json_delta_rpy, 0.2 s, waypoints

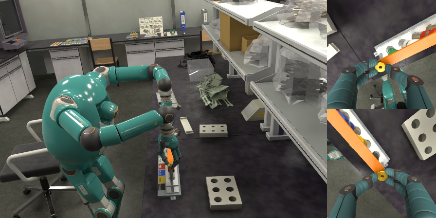R 540 -323 972, -1 0 -100, 91 -41 -1, 15, tips 0 -16 145, 12 16 146, -12 15 146. L 473 20 972, 0 0 -100, -34 -94 0, 14, tips 0 16 145, 12 -16 147, -12 -15 146. Base. Camera 764 -1328 1702, -20 89 -42, 98 19 -8

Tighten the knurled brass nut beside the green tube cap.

{"right": {"position": {"x": 1.1, "y": 0.0, "z": 0.1}, "rotation": {"roll": -0.1, "pitch": -0.1, "yaw": -47.3}, "grip": 0.00, "thumb": {"thumb_x": 0.0, "thumb_y": 10.6, "thumb_z": -4.0}, "index": {"index_x": 0.0, "index_y": -5.7, "index_z": -2.3}, "middle": {"middle_x": 0.0, "middle_y": -4.9, "middle_z": -1.8}}, "left": {"position": {"x": -0.7, "y": 1.0, "z": 0.5}, "rotation": {"roll": 0.0, "pitch": 0.0, "yaw": -47.9}, "grip": 0.01, "thumb": {"thumb_x": 0.0, "thumb_y": -9.3, "thumb_z": -3.3}, "index": {"index_x": 0.0, "index_y": 8.1, "index_z": -2.4}, "middle": {"middle_x": 0.0, "middle_y": 4.1, "middle_z": -1.0}}, "base": {"forward": 0.2, "left": -0.3, "turn_left": 0.0}}
